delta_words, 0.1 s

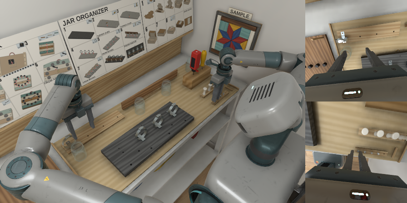R 344 829 917, -3 100 -2, 73 3 69, 20. L -302 762 632, 1 100 0, 71 0 70, 77. Base. Camera 887, 0 68 73, 100 0 0

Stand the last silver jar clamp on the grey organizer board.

R right 0 L left 56 down 7 near 6 tipaway 0 B500500500
